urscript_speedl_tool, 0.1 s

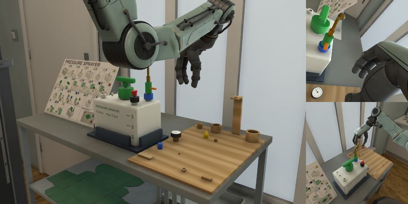R 125 157 925, -1 100 1, -41 -1 91, 48, tips 19 23 148, 31 89 150, 8 90 150, -13 49 80. Base. Camera 385, 0 24 97, 100 1 0

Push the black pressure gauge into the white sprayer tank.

speedl(in_tool([0.045, 0.036, 0.241, 0.02, -0.02, -0.56]), a=5)
rq_move(149)
set_thumb([0.000, 0.000, 0.000])
set_index([0.000, 0.000, 0.000])
set_middle([0.000, 0.000, 0.000])
set_ring([0.000, 0.000, 0.000])
set_base([0.000, 0.000, 0.00])
